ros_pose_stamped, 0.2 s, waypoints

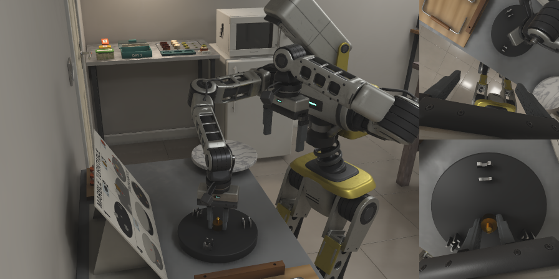R 461 30 47, 1 0 -100, 73 -68 0, 29. L 328 127 321, 0 0 -100, 0 -100 0, 110. Base. Camera 1051 854 788, -51 -75 -42, -83 56 0
right_pose: {position: {x: 0.4614, y: 0.0301, z: 0.0472}, orientation: {x: 0.917, y: 0.400, z: 0.002, w: 0.001}}
right_gripper: {position: 0.0291}
left_pose: {position: {x: 0.3282, y: 0.1271, z: 0.3214}, orientation: {x: 1.000, y: 0.001, z: 0.000, w: 0.000}}
left_gripper: {position: 0.1100}
base: {forward: 0.0000, left: 0.0000, turn_left: 0.000}

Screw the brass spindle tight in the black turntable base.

right_pose: {position: {x: 0.4614, y: 0.0301, z: 0.0472}, orientation: {x: 0.952, y: 0.306, z: 0.002, w: 0.001}}
right_gripper: {position: 0.0002}
base: {forward: -0.0002, left: 0.0000, turn_left: 0.000}
